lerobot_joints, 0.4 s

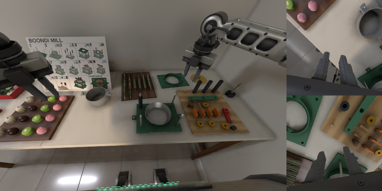R joints 90 50 -83 93 -90 96 -89, 478 -252 1004, 0 0 -100, -73 -68 0, 38. L joints 137 70 -123 124 -72 91 -96, 341 290 1061, 0 0 -100, 57 -82 0, 22. Torso joints 424. Base. Camera 118 -5 1295, 66 -4 -75, -6 -100 0
{"right_j1.pos": 89.9, "right_j2.pos": 49.7, "right_j3.pos": -83.4, "right_j4.pos": 93.5, "right_j5.pos": -89.7, "right_j6.pos": 96.3, "right_j7.pos": -89.2, "right_grip.pos": 34, "left_j1.pos": 136.8, "left_j2.pos": 69.9, "left_j3.pos": -123.4, "left_j4.pos": 123.6, "left_j5.pos": -71.6, "left_j6.pos": 91.2, "left_j7.pos": -96.0, "left_grip.pos": 20, "t1.pos": 424.5, "forward.pos": 0.0, "left.pos": 0.0, "turn_left.pos": 0.0}

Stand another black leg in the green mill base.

{"right_j1.pos": 89.1, "right_j2.pos": 54.8, "right_j3.pos": -85.8, "right_j4.pos": 83.5, "right_j5.pos": -91.4, "right_j6.pos": 93.2, "right_j7.pos": -102.1, "right_grip.pos": 34, "left_j1.pos": 136.7, "left_j2.pos": 70.0, "left_j3.pos": -123.4, "left_j4.pos": 123.7, "left_j5.pos": -71.8, "left_j6.pos": 91.2, "left_j7.pos": -96.0, "left_grip.pos": 20, "t1.pos": 425.4, "forward.pos": -0.1, "left.pos": 0.0, "turn_left.pos": 0.0}
